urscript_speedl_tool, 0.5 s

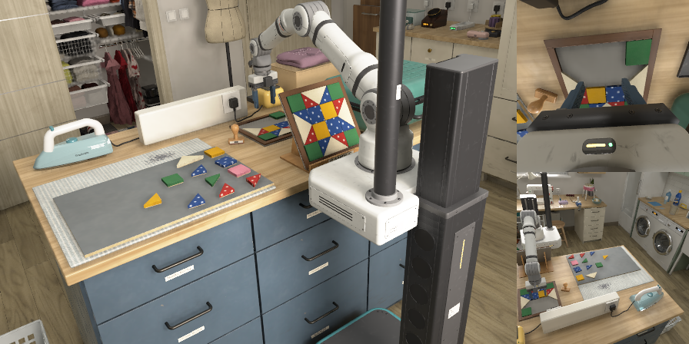R -21 592 1804, 0 100 0, 83 0 55, 69. Base. Camera 683, -3 45 89, 100 8 0

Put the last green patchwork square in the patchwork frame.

speedl(in_tool([-0.111, -0.247, -0.058, 0.00, -0.01, 0.02]), a=5)
rq_move(95)
set_base([0.000, 0.000, 0.000])
